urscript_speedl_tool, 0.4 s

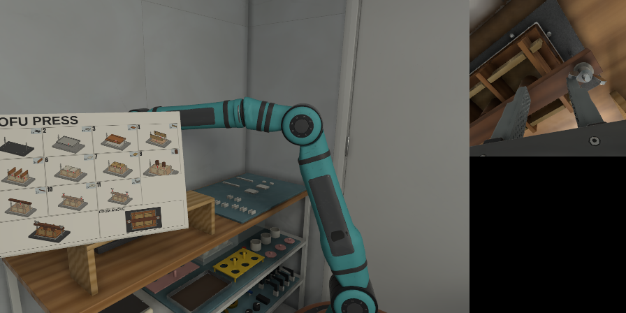R -326 342 1070, 0 100 1, 88 -1 48, 44. Base. Camera 489, 0 22 98, 100 -1 0

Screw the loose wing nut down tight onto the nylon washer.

speedl(in_tool([0.022, 0.074, 0.003, 0.01, -0.01, -0.26]), a=5)
rq_move(153)
set_base([0.000, 0.000, 0.000])
